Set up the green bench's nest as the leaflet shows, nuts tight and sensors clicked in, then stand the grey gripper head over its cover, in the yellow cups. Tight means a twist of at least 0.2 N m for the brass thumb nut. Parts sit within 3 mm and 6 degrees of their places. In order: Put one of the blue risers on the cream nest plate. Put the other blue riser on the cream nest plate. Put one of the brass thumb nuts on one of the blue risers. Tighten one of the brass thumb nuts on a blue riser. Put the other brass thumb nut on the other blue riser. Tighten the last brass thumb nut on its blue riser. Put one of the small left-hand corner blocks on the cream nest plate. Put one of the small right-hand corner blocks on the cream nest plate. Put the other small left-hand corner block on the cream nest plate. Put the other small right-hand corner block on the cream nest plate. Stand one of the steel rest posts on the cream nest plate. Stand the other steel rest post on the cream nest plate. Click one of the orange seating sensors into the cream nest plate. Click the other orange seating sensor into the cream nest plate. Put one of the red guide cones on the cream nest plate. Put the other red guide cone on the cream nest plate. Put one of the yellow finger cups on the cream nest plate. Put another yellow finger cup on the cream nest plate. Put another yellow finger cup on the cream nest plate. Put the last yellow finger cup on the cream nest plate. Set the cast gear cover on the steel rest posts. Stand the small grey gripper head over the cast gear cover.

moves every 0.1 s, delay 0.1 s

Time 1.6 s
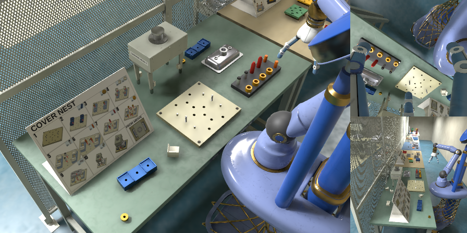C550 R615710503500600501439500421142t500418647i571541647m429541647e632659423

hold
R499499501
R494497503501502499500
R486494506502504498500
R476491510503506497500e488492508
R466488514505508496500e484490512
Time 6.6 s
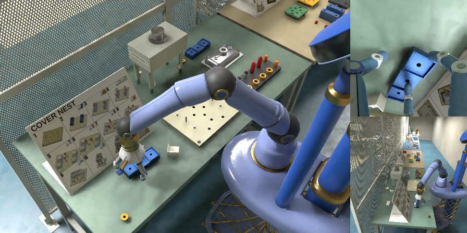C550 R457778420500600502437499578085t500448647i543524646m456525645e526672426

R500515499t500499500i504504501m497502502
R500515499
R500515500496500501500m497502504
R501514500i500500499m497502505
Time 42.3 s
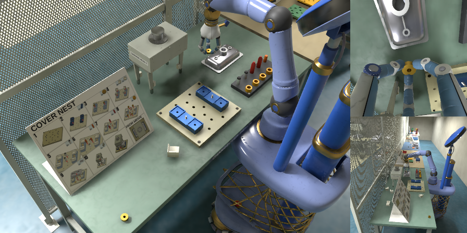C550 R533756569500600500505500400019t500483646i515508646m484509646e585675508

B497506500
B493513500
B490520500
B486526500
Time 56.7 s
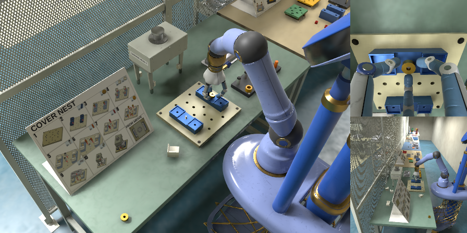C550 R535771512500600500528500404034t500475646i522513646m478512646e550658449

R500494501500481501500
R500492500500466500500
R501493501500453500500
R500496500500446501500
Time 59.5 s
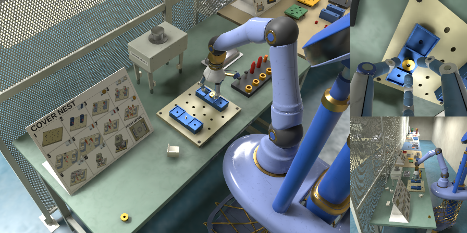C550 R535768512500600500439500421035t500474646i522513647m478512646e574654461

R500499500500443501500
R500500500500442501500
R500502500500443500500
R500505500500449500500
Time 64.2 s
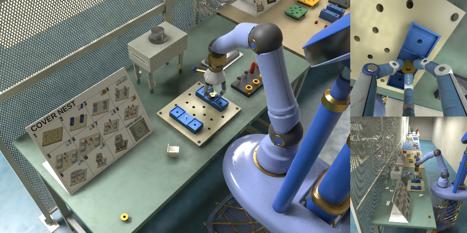C550 R536771512500600500582500557019t500482645i515509646m485509646e561656455

R499499500500557500500
R499499500500557499500
R499499500500558499500
R499499500500558499500
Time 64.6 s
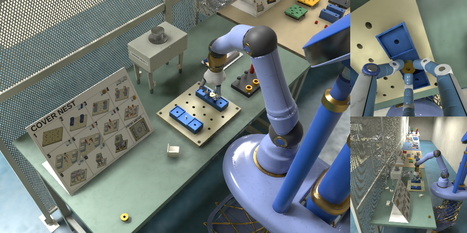C550 R535771512500600499597500477019t500482645i515509646m485509646e557656453

R499499500500558500500
R499500501500552500500e484505491
R500500501500542499500e479508489
R500500501500528499500e480508490
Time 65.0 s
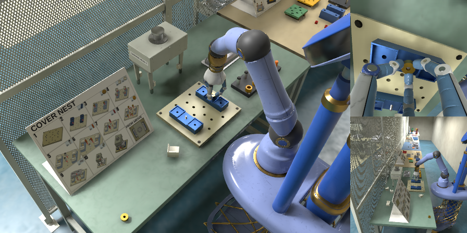C550 R535771512499600500551500414019t500482645i515509646m485509646e551658450

Ri478483484
R500499501500503500500
hold
hold
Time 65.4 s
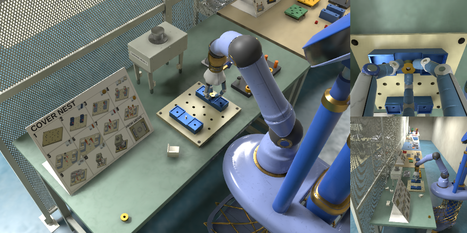C550 R535771512500600500528500404019t500482645i515509646m485509646e546660447

Rt500510495i488491493m512491493
Rt500501500i499500500m501500500
Rt500499500i501500500m499500500
Rt500498500i501500500m499500500
Ri501500499m499500499
Rt500497499i502500499m498501499
Rt500498500i503501499m497501499
Rt500499500
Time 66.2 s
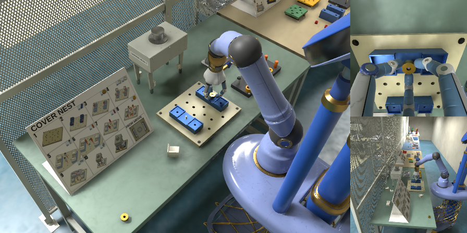C550 R535771512500600500528500404025t500479646i518510646m483511646e546660447

Ri502502500m498501500
Rt500498501i502501501m498501501
R500498500500493500500m498501501e497501497
R500495499500481500500t500498501i501501501e499500496
R500493499500466500500e507496498
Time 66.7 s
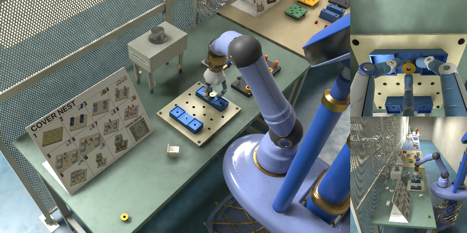C550 R535770512500600500531500405032t500476646i521512646m479512646e546660447

R500493500500453501500t500499500
R500495501500445501500
R500497500500442501500t500499500
R500499500500443500500
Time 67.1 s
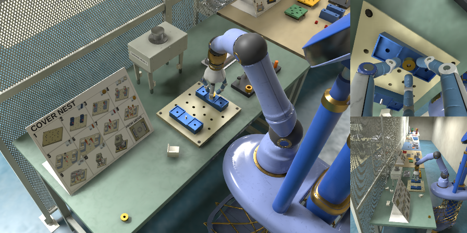C550 R535768512500600500580500441034t500475646i522513647m479512646e550658448

R500500500500443500500
R500500500500442501500
R500499500500442501500
R500499500500443501500
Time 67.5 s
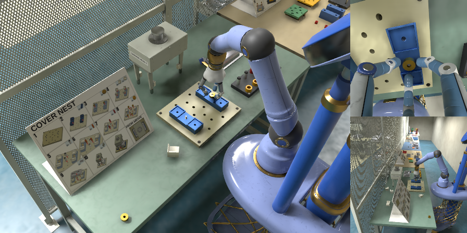C550 R535768512501600500600499510034t500475646i522513647m479512646e556656450

R499500500500443501500
R500500500500442501500
R500499500500443500500
R500499500500443500500
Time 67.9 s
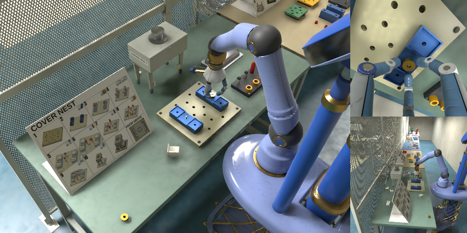C550 R535768512500600500551500586034t500475646i522513647m479512646e561655453

R500500500500443500500
R501500500500442500500
R500500500499443500500
R500500500499442500500
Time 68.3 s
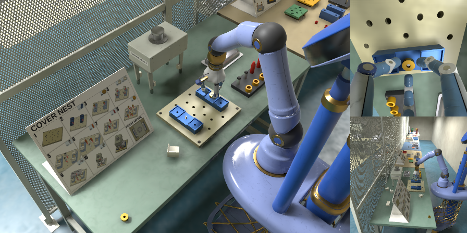C550 R535768512501600501472500596034t500475646i522513647m479512646e564654455

R500500500500443501500
R500499500500442501500
R500499500500442500500
R500500500500443500500
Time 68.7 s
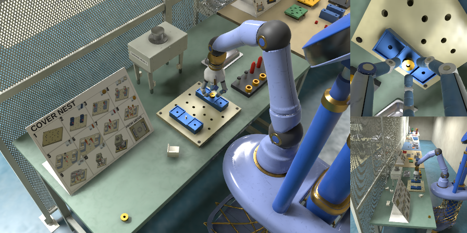C550 R535768512500600501410500543034t500475646i522513647m479512646e568654457

R500500500499443500500
R500500500500442500500
R500500500500443500500
R500500499500443500500
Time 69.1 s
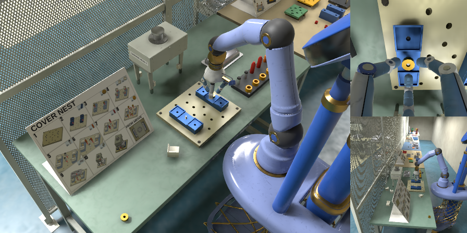C550 R535768512500600500408500462034t500475646i522513647m479512646e571654459

R500500500500443500500
R500500500500443500500
R500500500500443500500
R500501500499443500500
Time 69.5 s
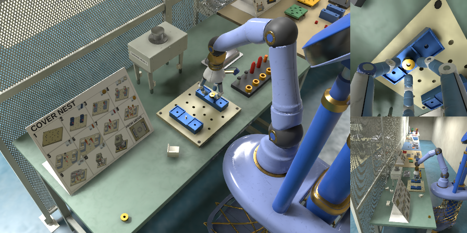C550 R535768512500600500465500406034t500475646i522513647m479512646e574654461

R500502500499442500500
R500504500500447501500
R500507500500458501500e512504513
R501507500500473500500e514505515
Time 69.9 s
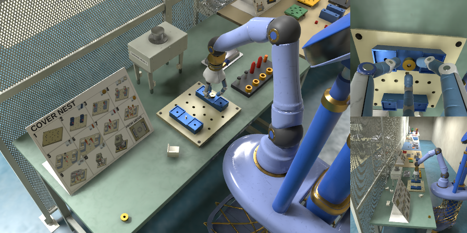C550 R535769512500600500544500410034t500475646i522513647m479512646e577655464

R501504500500488500500
R500501499
hold
hold
